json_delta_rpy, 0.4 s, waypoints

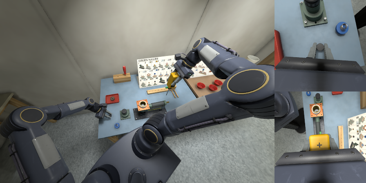R 192 -478 1165, 20 36 -91, 87 -49 -1, 42. L 416 -71 835, -35 -35 -87, -71 71 0, 22. Base. Head -41 53. Camera 29 -50 1589, 46 -39 -80, -65 -76 0

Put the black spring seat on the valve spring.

{"right": {"position": {"x": -0.4, "y": -0.2, "z": 0.9}, "grip": 0.29}, "left": {"position": {"x": -78.8, "y": -0.6, "z": 39.3}, "rotation": {"roll": 0.0, "pitch": -0.1, "yaw": -11.0}, "grip": 0.00}}
